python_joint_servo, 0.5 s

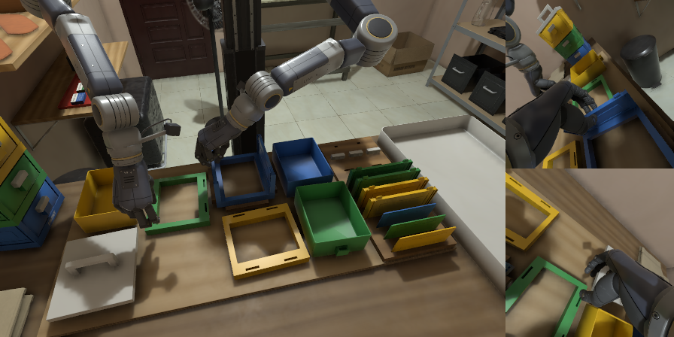R joints 52 88 -125 76 79 -33 37, 546 -331 107, -20 0 -98, 98 -1 -20, 34, tips 15 22 125, 24 71 125, 6 71 126, -10 40 66, -21 39 59. L joints 4 62 -95 72 83 -35 -28, 417 -177 118, 3 -13 -99, -3 99 -13, 7, tips 15 -36 123, 25 -57 125, 6 -58 125, -10 -43 56, -22 -42 51. Torso joints 703. Base. Camera 980 -164 627, -70 12 -70, 19 98 -2
right.servo_j([0.903, 1.542, -2.182, 1.329, 1.381, -0.583, 0.641])
right.gripper.move(0.034)
right.move_thumb(0.015, 0.022, 0.125)
right.move_index(0.024, 0.071, 0.125)
right.move_middle(0.006, 0.071, 0.126)
right.move_ring(-0.010, 0.040, 0.066)
right.move_little(-0.021, 0.039, 0.059)
left.servo_j([0.077, 1.086, -1.654, 1.259, 1.446, -0.616, -0.486])
left.gripper.move(0.007)
left.move_thumb(0.015, -0.036, 0.123)
left.move_index(0.025, -0.057, 0.125)
left.move_middle(0.006, -0.058, 0.125)
left.move_ring(-0.010, -0.043, 0.056)
left.move_little(-0.022, -0.042, 0.051)
torso.move(0.703)
base.move(0.000, 0.000, 0.000)

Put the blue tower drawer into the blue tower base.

right.servo_j([0.902, 1.541, -2.182, 1.328, 1.382, -0.583, 0.641])
right.move_index(0.024, 0.072, 0.126)
right.move_middle(0.006, 0.072, 0.126)
left.servo_j([0.135, 1.221, -1.562, 1.324, 1.604, -0.831, -0.625])
left.gripper.move(0.023)
left.move_thumb(0.015, -0.028, 0.123)
left.move_index(0.024, -0.066, 0.125)
left.move_middle(0.007, -0.066, 0.125)
left.move_ring(-0.010, -0.042, 0.063)
left.move_little(-0.021, -0.039, 0.058)
